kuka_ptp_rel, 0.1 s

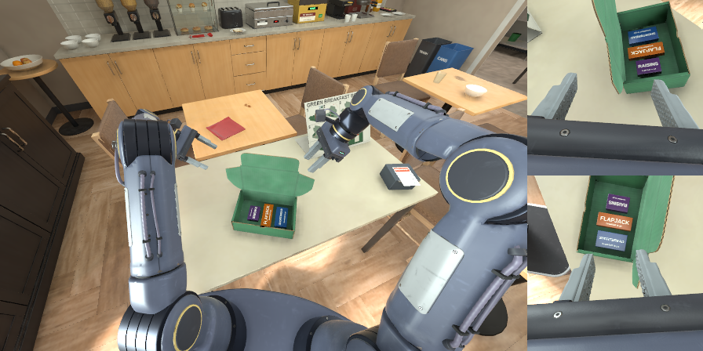R joints -21 33 -15 76 18 76 80, 513 -67 339, -7 48 -88, 97 24 6, 44. L joints 0 49 -50 64 62 102 31, 553 291 278, 7 -80 -60, -95 12 -27, 80. Torso joints 569. Base. Camera 51 13 780, 65 10 -75, 15 -99 0

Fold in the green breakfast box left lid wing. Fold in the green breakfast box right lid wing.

R: PTP_REL {A1 2.16, A2 2.33, A3 -0.09, A4 -1.24, A5 2.35, A6 -1.37, A7 0.71}
L: PTP_REL {A1 3.11, A2 3.15, A3 2.15, A4 -2.58, A5 3.33, A6 -0.15, A7 3.89}
